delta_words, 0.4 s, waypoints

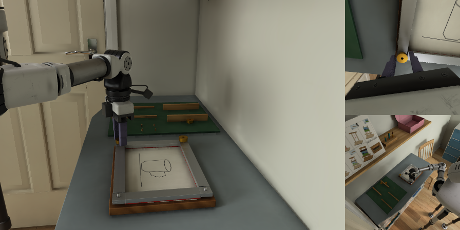R -145 350 764, 0 100 0, 49 0 -87, 36. Base. Camera 402, 1 34 94, 100 -2 0

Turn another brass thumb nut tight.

R right 0 ccw 56 B500500500
